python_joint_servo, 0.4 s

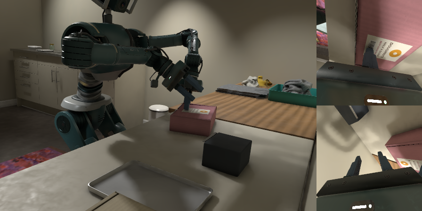R joints 88 58 -92 129 33 -68 16, 513 -179 977, 81 10 -58, -56 41 -72, 50. L joints 102 20 -113 98 103 -52 -13, 442 -18 880, 3 -31 -95, 100 8 1, 0. Torso joints 344. Base. Camera 721 -1096 1157, -35 91 -24, 93 37 5
right.servo_j([1.531, 1.004, -1.611, 2.260, 0.585, -1.188, 0.271])
right.gripper.move(0.050)
left.servo_j([1.786, 0.342, -1.966, 1.718, 1.801, -0.915, -0.219])
left.gripper.move(0.000)
torso.move(0.344)
base.move(0.000, 0.000, 0.000)

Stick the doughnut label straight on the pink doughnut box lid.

right.servo_j([1.526, 1.004, -1.613, 2.260, 0.577, -1.186, 0.274])
left.servo_j([1.925, 0.503, -1.924, 1.885, 1.890, -1.003, -0.232])
left.gripper.move(0.026)
torso.move(0.346)
